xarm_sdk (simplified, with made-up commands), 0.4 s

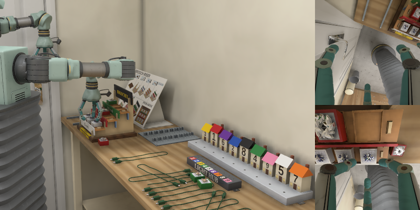R 464 -251 105, 0 5 -100, -99 -16 -1, 61, tips 0 -38 146, 33 19 146, -33 19 147. L 614 69 340, 0 0 -100, 0 -100 0, 142, tips 0 82 147, 71 -41 147, -71 -41 147. Base. Camera -1396 -1044 666, 94 23 -24, 24 -97 1
right.set_servo_cartesian([463.7, -250.8, 105.4, -179.3, 2.5, -81.0])
right.set_gripper_position(365)
right.move_thumb(0.0, -38.5, 146.3)
right.move_index(33.4, 19.5, 146.2)
right.move_middle(-33.2, 19.1, 146.6)
left.set_servo_cartesian([614.3, 69.2, 339.9, -179.9, 0.1, 0.0])
left.set_gripper_position(850)
left.move_thumb(0.0, 82.0, 146.6)
left.move_index(71.1, -41.0, 146.5)
left.move_middle(-71.1, -41.1, 146.5)
base.move(0.0, 0.0, 0.0)

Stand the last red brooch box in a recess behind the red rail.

right.set_servo_cartesian([443.8, -217.5, 122.2, -175.4, 5.2, -85.1])
right.move_thumb(0.0, -39.0, 146.3)
right.move_index(33.9, 19.9, 146.2)
right.move_middle(-32.6, 18.9, 146.0)
left.set_servo_cartesian([614.0, 69.3, 339.7, -180.0, 0.1, 0.0])
base.move(0.0, 0.1, 0.0)
